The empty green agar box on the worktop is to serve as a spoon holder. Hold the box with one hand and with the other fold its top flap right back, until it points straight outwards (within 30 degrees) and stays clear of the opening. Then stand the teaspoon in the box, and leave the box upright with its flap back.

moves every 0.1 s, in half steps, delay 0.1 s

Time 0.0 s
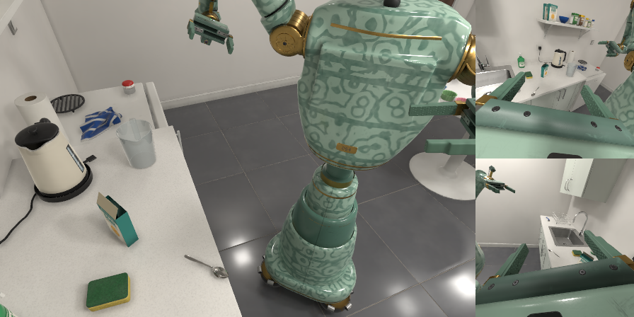C542 R481580461512507401410459486110e489515478 L578576352404518522524507597110e675619359

hold
R500504500 L500504500e508498498
R500516500e496518495 L500518500e519500496
R500532500e494536491 L500534500e528512494
R499544497e490548489 L501546498e528522494
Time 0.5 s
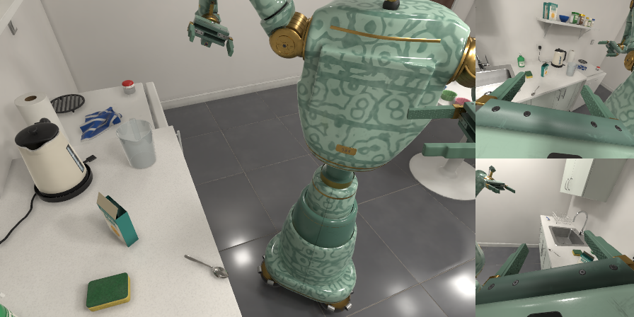C542 R481582461512507401410459486110e488517478 L578579352404518522524507597110e677619359

R499554497e483556486 L501554498e525528497
R500550500e483554489 L500550500e518530498
R501544503e488548490 L499544502e512530496
R502538501e494542491 L502538501e512528493
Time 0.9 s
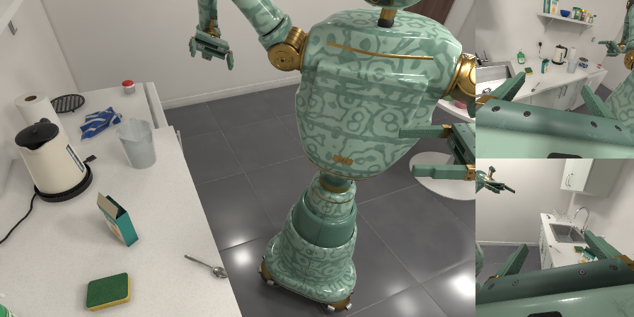C542 R480593461512507401410459486110e485529475 L578590351404518522524507597110e682625358

R501540498e493544488 L502538501e512530493
R499542497503500499500e493544488 L500540500e512530493
R498540496e496540488 L499536502e510526492
R498528496e508530491 L501524503e509520487
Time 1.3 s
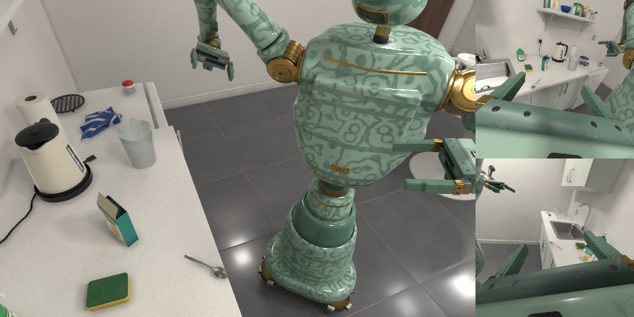C542 R480603460512508401410460485110e483539473 L578599351404518522524507597110e685632357

R499512497 Le508506491
L503500502
hold
R501502503
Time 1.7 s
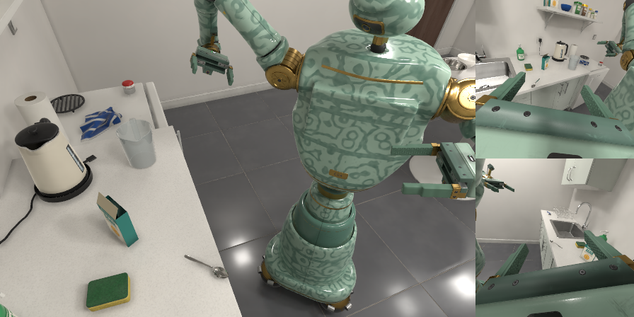C542 R480605460512508401410460485110e484543472 L578601352404518522524507597110e686634355

hold
R499502497
R493506488502504497500
R484514477503508495500e493504481
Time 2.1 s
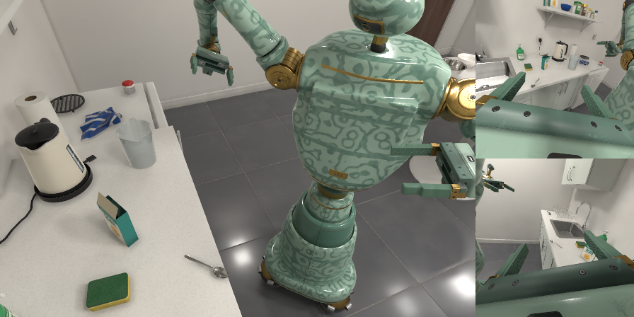C542 R480606459512508401409460486110e484543472 L578601352404518522524507597110e686634356

R469528456507514493500e489510466
R456540436509520489500
R448548423510522488500
R444552418511524486500
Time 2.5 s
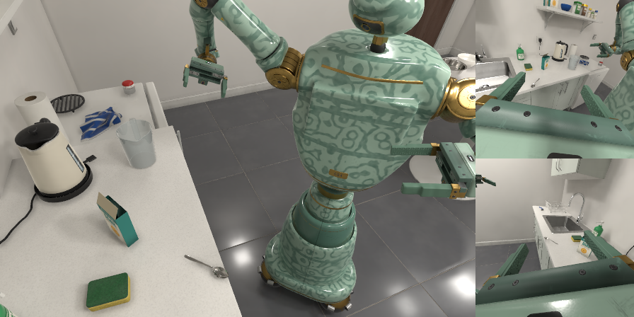C542 R472612448502513401406467494110e481545464 L578601352404518522524507597110e686634356

R444552418511526486500
R444552418511526486500
R444552418511528486500e503518426
R443554420513528484500
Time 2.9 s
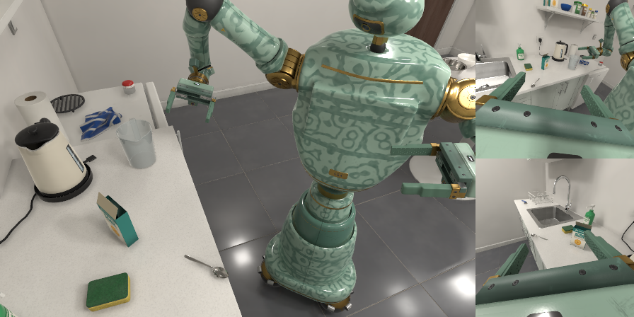C542 R460624430486521403403477509110e479549450 L578601352404518522524507597110e686634356

R443554420513526484500
R444552421513526487500e519524419
R444552421513526487500e525528414
R445552419511526486500e529530419
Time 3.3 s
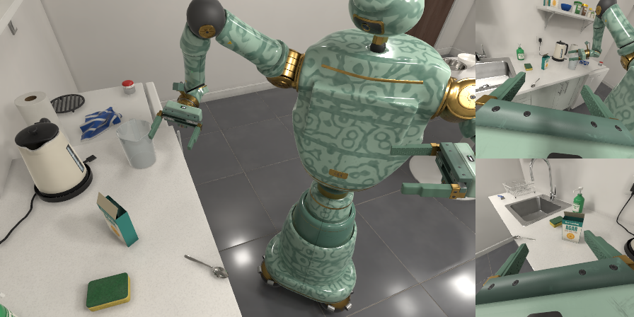C542 R447635412471532410404486526110e481554434 L578601352404518522524507597110e686634356

R444554421511528486500
R445556424511528486500
R447560427513530484500
R447566435514532483500
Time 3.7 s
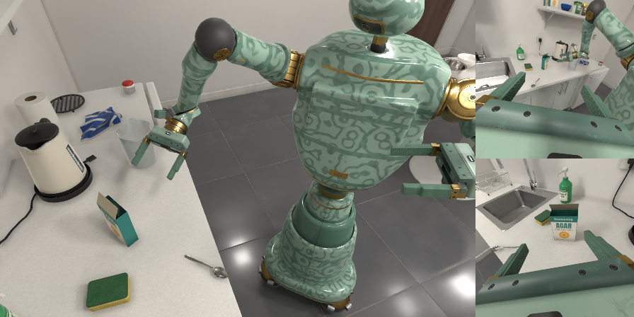C542 R435648395458543420410494544110e487561418 L578601352404518522524507597110e686634356

R452566445513530484500e539556432
R462562456511528486500e543564435
R475546472509522489500e537554450
R485526486506514494500e524536470
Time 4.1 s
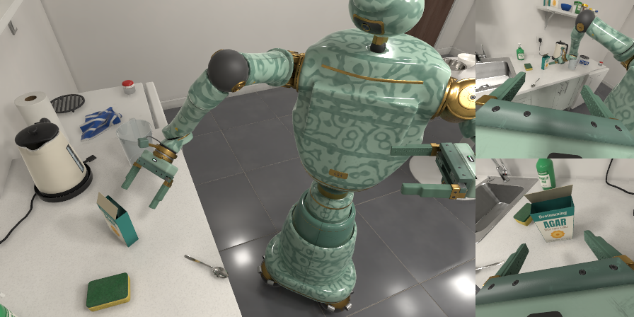C542 R426662383449555434421499561110e495573404 L578601352404518522524507597110e686634356

R492510495e516522482
R497504498501502498500e514518485
R500502500e507510493
Re500500500 L500498500
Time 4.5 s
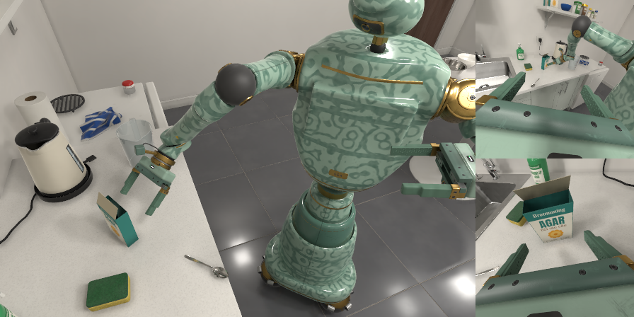C542 R425664382447558438424500565110e499579399 L578601352404518522524507597110e686634356

hold
hold
R493506493500500500496e507518490
R486514481e511540483
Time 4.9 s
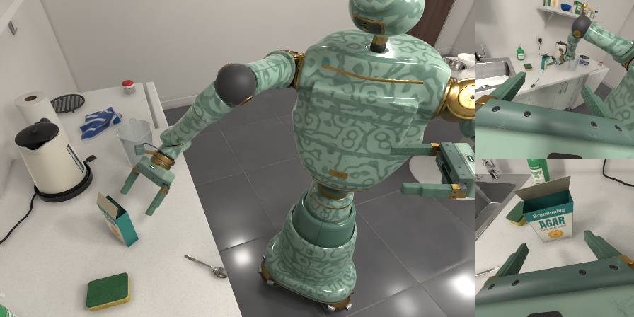C542 R424664382447558438424500565110e499579399 L578601352404518522524507597110e686634356

R477526469500498500496e513556480
R468532460e509570482
R466536457499498502496e498566492
R467534462e498560496
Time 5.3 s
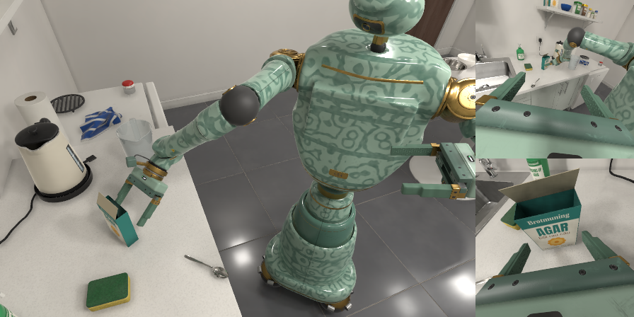C542 R419671374448558437423500564098e501591395 L578601352404518522524507597110e686634356

R476522475500502500496e498542499
R487512484e504530498
R494504491499500502496
R496504495
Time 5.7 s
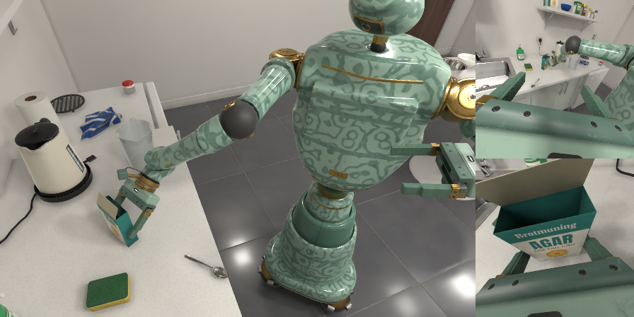C542 R414675369448558437423500564090e501600394 L578601352404518522524507597110e686634356

R496502499500500500496
hold
hold
R500500500500500500496
R502498501 L497500501500500500460
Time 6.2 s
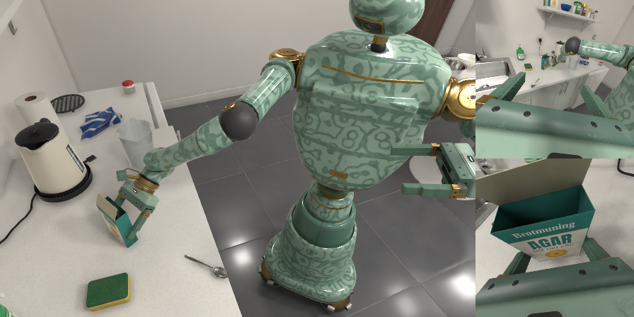C542 R414675368448558437423500564089e500602395 L578601352404518522524507597110e686634356

R507490497 L488502500501500498460
R513478492 L475506498499498497460
R530464484500496500500 L452514497499496494460
R549454472500490500500 L428518496501494491460
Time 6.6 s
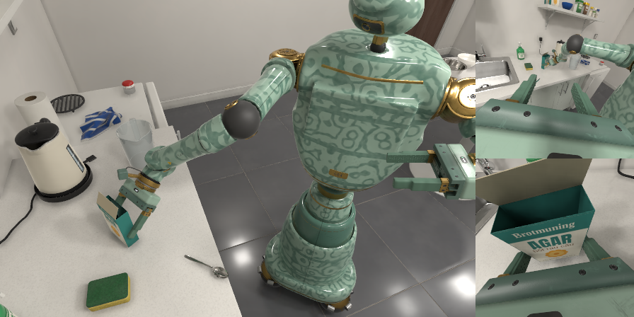C542 R416672367448558437423500563089e502600394 L574603351404520521523506597056e684634354

R569464459500480500500 L413522494500492488460
R583480449500470500500 L407524492500492488500
R589490448500466500500 L405526493500492488500
R591494447501466498500 L405526493500490488500
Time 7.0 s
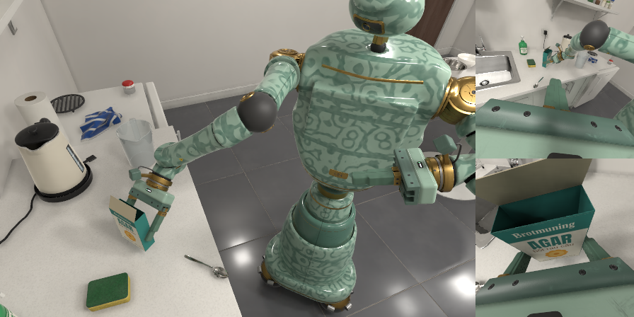C542 R432666358459558429413499550089e511592390 L554608350405527518519504598000e669633346

R593496448499464497500 L403524494500490488500
R594494451498464499500 L403524494499490487500
R594494451498464499500 L403526492499490487500
R592494450500464500500 L403526492500492488500
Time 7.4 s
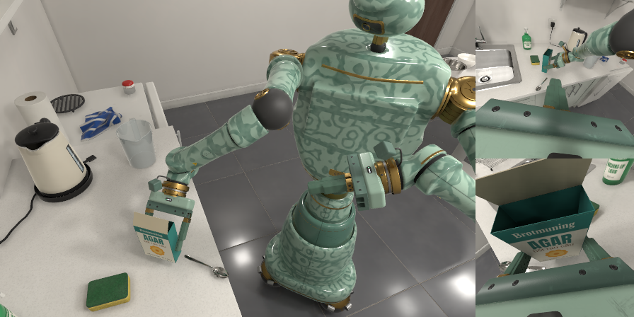C542 R452665347479558421403500526089e519589388 L533614349408536512514503599000e649630342

R585496453500466500500 L403526494502492487500
R576496461499472497500 L403524494502490487500
R556496472499480497500 L402524493500490488500
R534496484500486500500 L403526492500490488500
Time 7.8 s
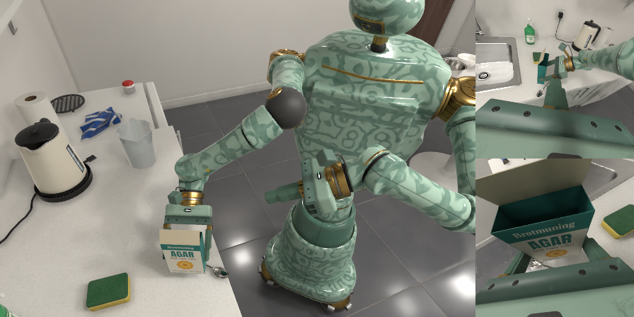C542 R469664337498558418400500503089e526588387 L512620348411545507508500600000e629625342

R516498494 L405526493500492488500
L405524493499492487500
L409522493499492490500
L420520495499492490500
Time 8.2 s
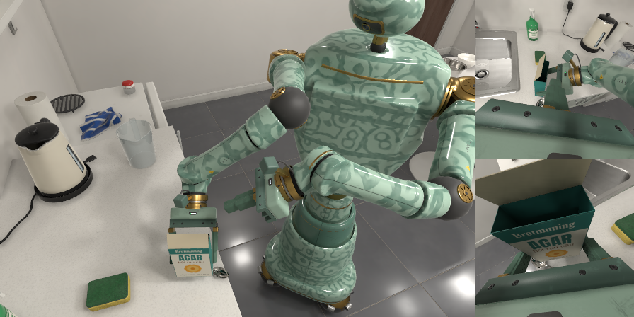C542 R472664336501558419400500499089e528587387 L491626346416554503503500600000e608619349

R500498500 L444514497500494493500
L468508498499496497500
L485502497
L496500499500498500500
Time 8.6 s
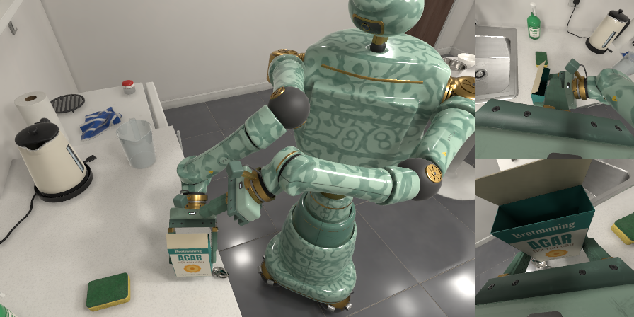C542 R472664336501558418400500499089e528587387 L480629346418557500500500600000e595613357

hold
hold
hold
L501510498
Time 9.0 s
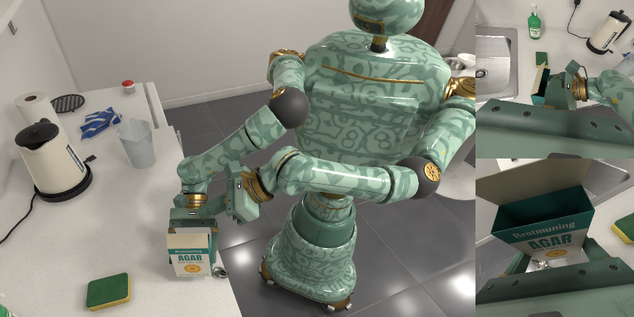C542 R472664336501558418400500499089e528587387 L479629346418557499499500600000e594613358

L499522497
L500538493
L500546488
L501538477
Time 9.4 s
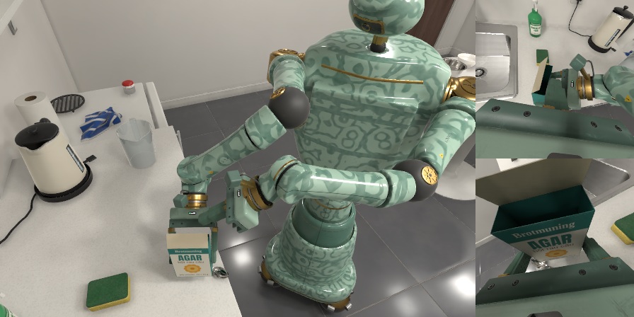C542 R472664336501558418400500499089e528587387 L479635344418557499499500600000e594615358

L501522465
L502510461
L502504461
L501502465
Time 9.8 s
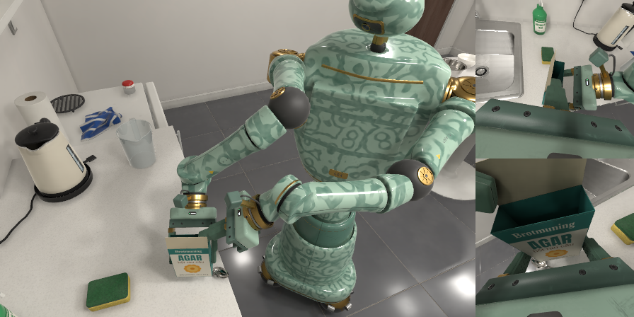C542 R472664336501558418400500499089e528587387 L479640337418557500499500600000e593616359

L501502469
L500504478
L501506484
hold
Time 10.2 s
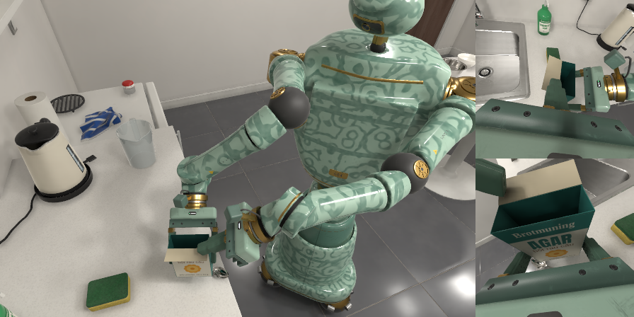C542 R472664336501558418400500499089e528587387 L480642331418557499499500600000e590613361

L501498498
hold
hold
L504490501
R499498502 L509478501
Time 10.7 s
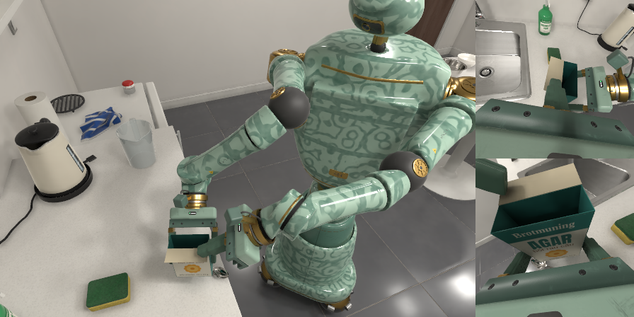C542 R472664336501558418400500499089e528587387 L480642330418557499499500600000e590613362

R488500507500504500500 L516458501
R473500516500510500500 L527444499500498500540
R450502529500518500500 L546448485500492500540e550504456
R428502541500526500500 L562460471500484500540e562514452
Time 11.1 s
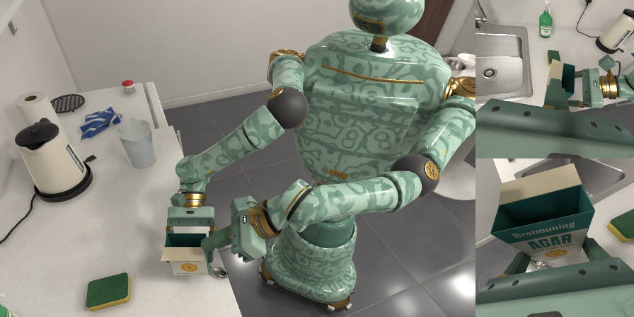C542 R469664337498558419400500502089e527587387 L483633329418557498498500600005e595611357

R412504548500530500500 L566478462500480500540
R403504554499532502500 L561492461500480500540
R402506555499534502500 L545498472500486500537
R402504555502536501500 L527500484500492500500
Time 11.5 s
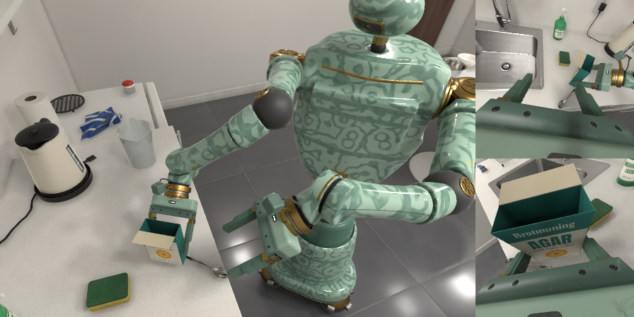C542 R451665347481558420403500523089e518589389 L496628322419557487485500599085e608614347

R402504555502536501500 L512500493500496500500
R404504557500534500500 L504500498
R404504557499534502500
R409508555501534503500
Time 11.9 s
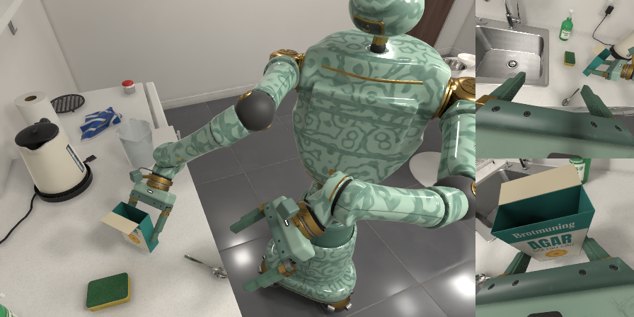C542 R429666359461558428412500548089e509592391 L500628319420557484481500598110e611615346

R432526542502526501500
R460544524500514500500
R483540511499506502500
R498526503
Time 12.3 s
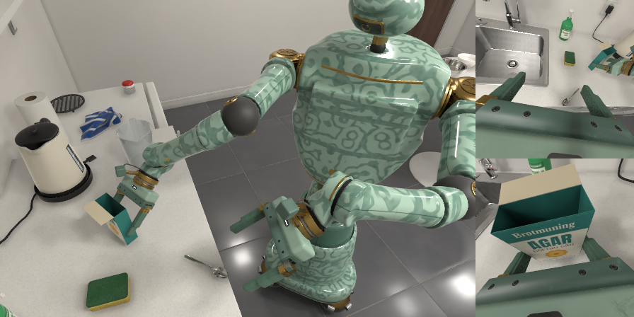C542 R414672368449558437422500563089e501599394 L500628319420557484481500598110e611615346

R503512502
hold
hold
hold
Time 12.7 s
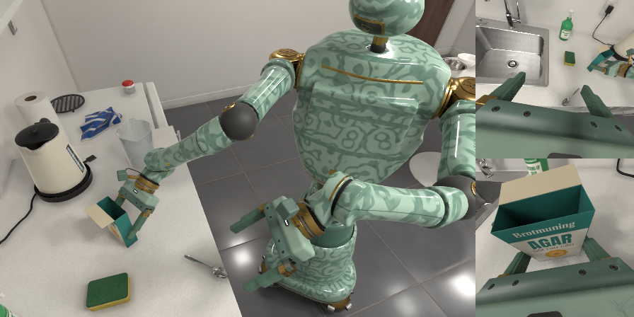C542 R414675369448557437423500564089e500602395 L500628319420557484481500598110e611615346

R500502500501500498521
hold
hold
R502498501
R506494506
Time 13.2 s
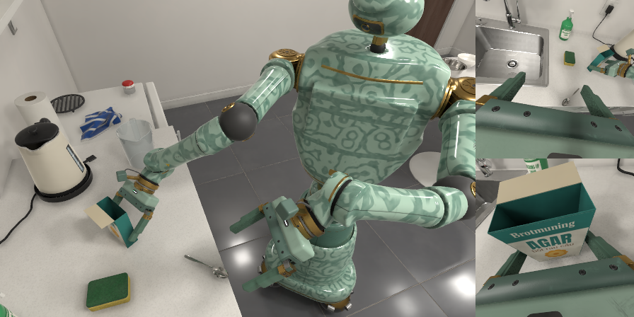C542 R413676368448558437423500564110e500602395 L500628319420557484481500598110e611615346

R515488514
R528478530
R542464549
R552460560503494499500
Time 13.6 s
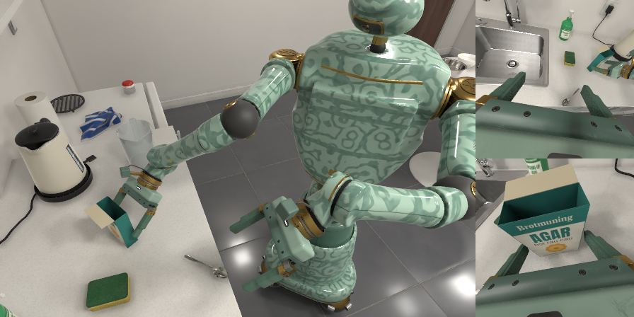C542 R417673372448558437423500564110e502598394 L500628319420557484481500598110e611615346

R555466562507484497500
R552478555510476495500
R544490546512470493500
R538496537513466492500
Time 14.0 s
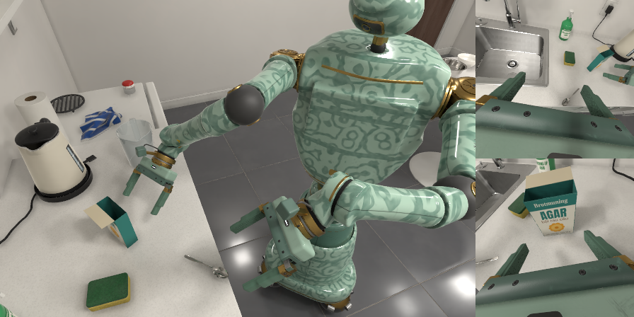C542 R428667385455561435417498556110e503589394 L500628319420557484481500598110e611615346

R536498536515464491500
R538498534515464491500
R537498527513464492500
R537496517512464493500
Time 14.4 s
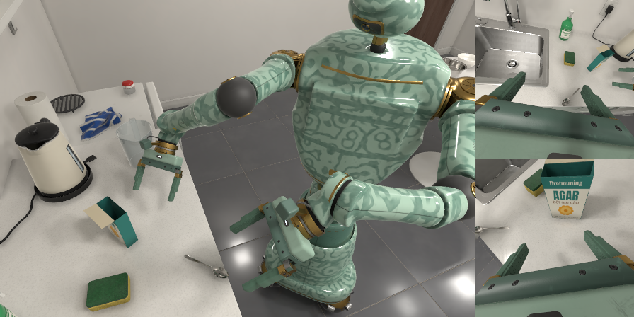C542 R436666392476570433406499533110e499586397 L500628319420557484481500598110e611615346

R537498510512464496500
R537498498512464496500
R535500490511464498500
R535500480508464498500
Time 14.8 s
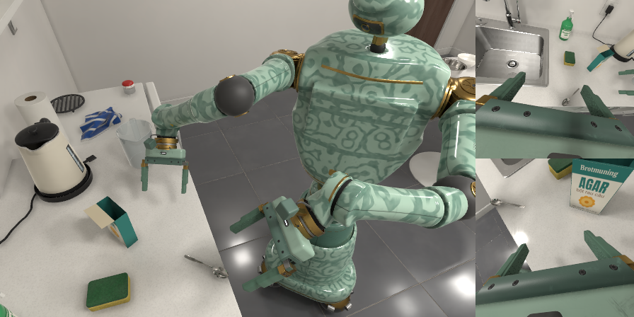C542 R444666394496577436400500506110e498586397 L500628319420557484481500598110e611615346

R533500471508464498500
R531500463507464500500
R531502456507462500500e524520485
R532502451504462501500e523518486
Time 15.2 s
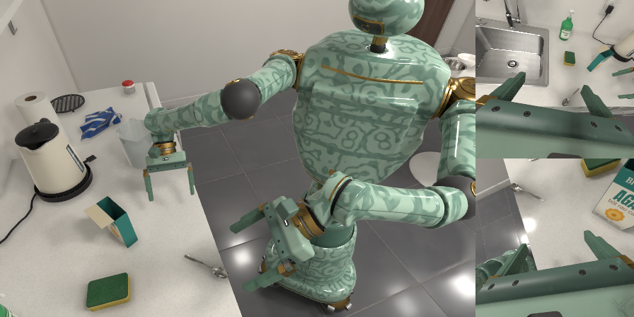C542 R451666388513581443402501479110e502587395 L500628319420557484481500598110e611615346

R530504450504464501500
R527506448503464499500
R525508447501462498500
R522510448498462499460
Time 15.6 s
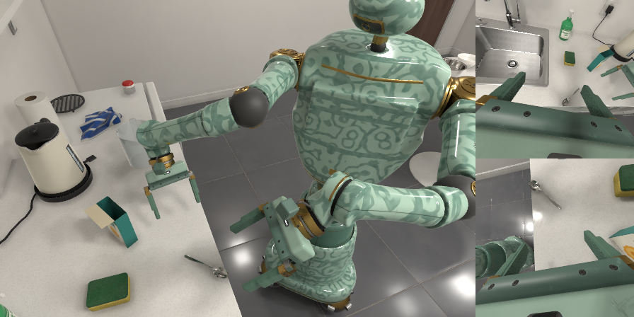C542 R457667377528583452412502452110e506591392 L500628319420557484481500598110e611615346

R519512448498464499460
R518514447497464498460
R516516446495464497462
R513518447493464496500
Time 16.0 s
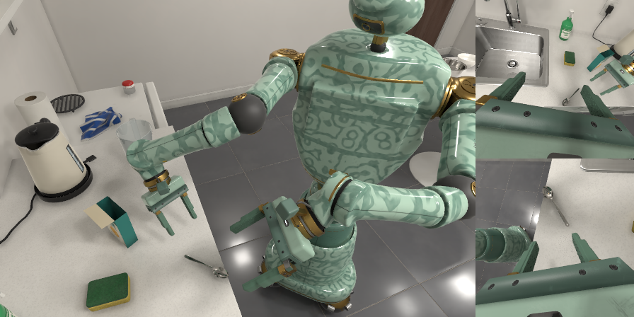C542 R462670365542582462430503429063e505595393 L500628319420557484481500598110e611615346

R511520447493466496500
R506516458495474497500
R505510474495484497500
R503504488497492498500
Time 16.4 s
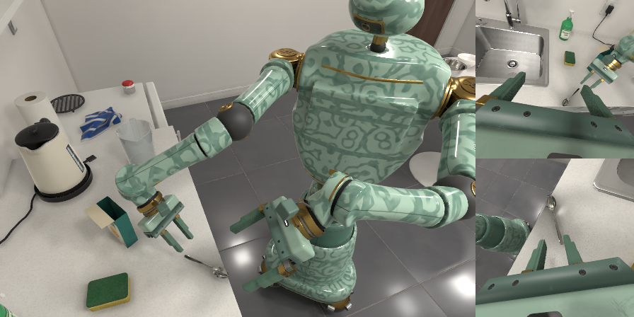C542 R464674354553580471450502414034e497604396 L500628319420557484481500598110e611615346

R502500494
R499500497
R500500500
hold
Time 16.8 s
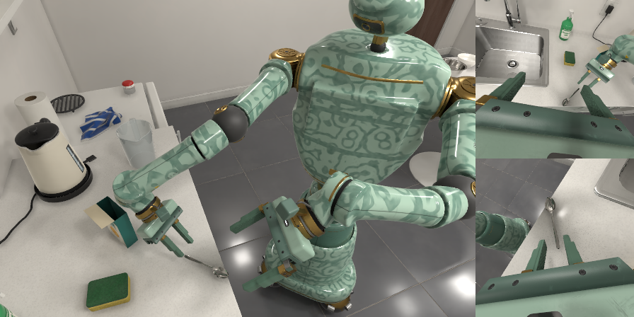C542 R464674351555579472453501412034e495606398 L500628319420557484481500598110e611615346

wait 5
R502498501
hold
hold
R506512499499498502492
